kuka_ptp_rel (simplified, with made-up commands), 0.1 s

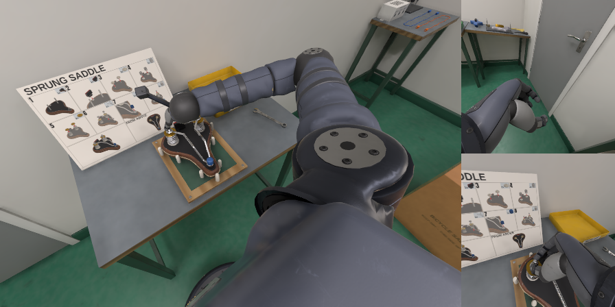R joints 71 63 -88 118 29 -74 130, 562 -285 944, 39 30 -87, 60 -80 0, 3, tips 16 33 124, 16 57 125, 6 45 66, -10 42 59, -21 41 53. L joints 8 50 -27 125 -3 -75 128, 535 303 931, 68 -31 -67, -41 -91 0, 19, tips 15 -23 125, 15 -70 125, 7 -44 74, -10 -41 66, -21 -39 60. Torso joints 715. Base. Head -50 53. Camera 98 -56 1418, 38 -46 -80, -77 -64 0

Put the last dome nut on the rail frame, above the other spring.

R: PTP_REL {A1 -0.19, A2 -0.15, A3 -0.01, A4 -0.30, A5 0.05, A6 0.26, A7 0.05}
R: GRIP(0.6)
L: GRIP(19.5)
